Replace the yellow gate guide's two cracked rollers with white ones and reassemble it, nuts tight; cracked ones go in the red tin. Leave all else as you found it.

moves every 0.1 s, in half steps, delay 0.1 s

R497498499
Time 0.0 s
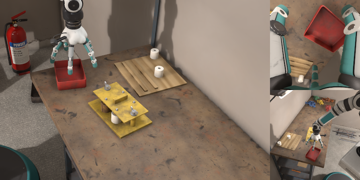C539 R453703550500600500507500600158t500410647i585472647m553573647r447573647l415472647e388564532

B503499500
B510496500
B520492500
B529487500
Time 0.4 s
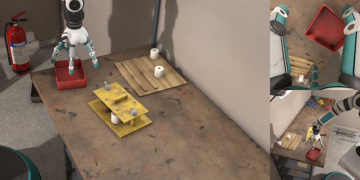C539 R456703548500600500507500600158t500410647i585472647m553573647r447573647l415472647e393564530

B537484500
B543482500
B547480500
B548479500
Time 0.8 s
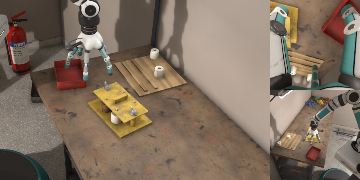C539 R474703539500600500507500600158t500410647i585472647m553573647r447573647l415472647e410564521

B547480500
B545482500
B540484500
B533486500
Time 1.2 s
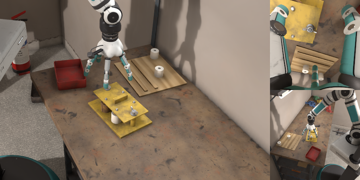C539 R491703531500600500507500600158t500410647i585472647m553573647r447573647l415472647e424564514

B524489500
B515494500
hold
hold
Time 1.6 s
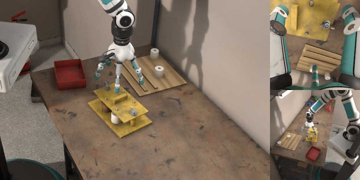C539 R500703526500600500507500600158t500410647i585472647m553573647r447573647l415472647e435564508

hold
hold
hold
Ri501500500l499500500
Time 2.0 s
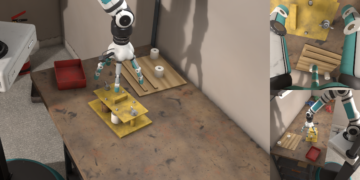C539 R500703527500600500507500600158t500410647i585472647m553573647r447573647l415472647e435564508

Ri506498497l494498497
Ri514496493l486496493
Ri517494490l483494490
R497498499i519494487l481494487
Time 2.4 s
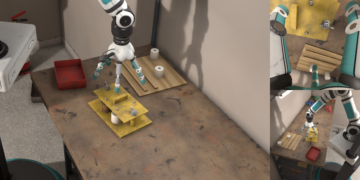C539 R500703527500600500507500600158t500410647i595469642m553573647r447573647l405469642e435564508

Ri514496490l486496490
Ri510497492l490497492
hold
hold
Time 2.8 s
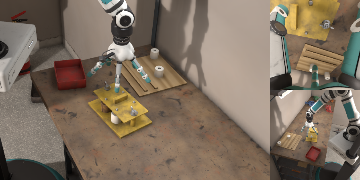C539 R500703527500600500507500600158t500410647i613464629m553573647r447573647l387464629e435564508

R497498499500504500500t500502500m499498500r501498500
R498496501500510500500t500506500m497495500r503495500
R499496503500516500500t500509500m495493500r505493500
R499496503500520500500t500510500m494492500r506492500
R498496501500524500500t500509500m494492500r506492500
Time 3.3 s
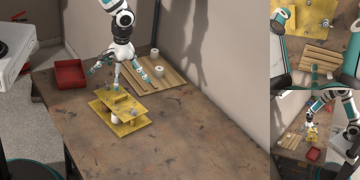C539 R500703527500600500514500599152t500416647i613464629m549568647r451568647l387464629e435564509

R498496501500526500500t500507500m494492500r506492500
R499496503502532499500t500506500m494492500r506492500
R499496503502536499500t500505500m493491500r506491500
R499496503500538500500t500506500m494491500r506491500
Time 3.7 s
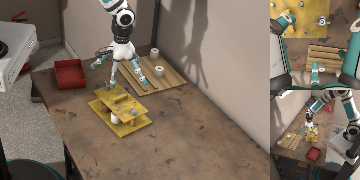C539 R500703528500600500533500594128t500427647i613463629m542557647r458557647l387463629e435564509

R497496503500540500500t500507500m494491500r507491500
R497498503500542500500t500508500m494491500r507491500
R499496503499544498500t500508500m493491500r507491500
R499496503500542500500t500508500m493491500r507491500
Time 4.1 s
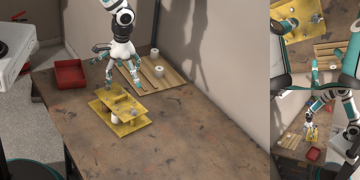C539 R500702529500600500560500580104t500435647i613463629m534547647r466547647l387463629e435564509

R499496503500542500500t500508500m493491500r507491500
R499496503500542500500t500508500m493491500r507491500
R499496503500538500500t500509500m493490500r507490500
R499496503500536500500t500510500m493490500r507490500
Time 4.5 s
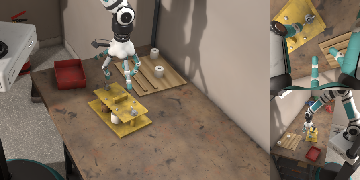C539 R500702530500600500582500557080t500446647i613463629m526536647r474536647l387463629e434564510

R499496503500534500500t500511500m495494500r504495500
R497496503502530499500t500511499m496495499r503495499
R497496503502526499500t500511499m497496499r503496499
R498496501500524500500t500511500
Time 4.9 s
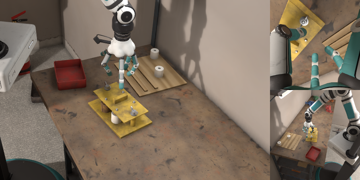C539 R500701531500600500595500532054t500461647i613463629m519526647r481527647l387463629e434563510

R499498503500522500500t500504499i499500501m497496499r503496499l501500501
R499498503500518500500t500513495i497501503m492488495r509488495l503501503
R498496501500516500500t500502500i500499500m501500500r500500501l500499500
R497496499500512500500t500505499i499500500m498498499r502498499l501500500
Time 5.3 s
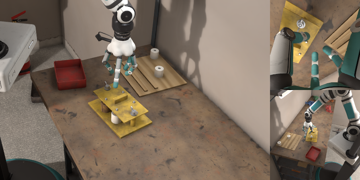C539 R500701532500600500598500519039t500470645i612464630m515521645r485521645l388464630e434564510

R498496501499508498500t500496503i501500499m504506503r496506503l499500499
R498498501499504498500i502500498r497504501l498500498
R497498499500502500500
hold
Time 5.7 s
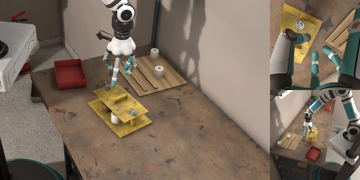C539 R500701532500600500599500512041t500471646i610464632m516523646r484523646l390464632e434563510

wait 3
R497498497
R497496497
R497496497
hold
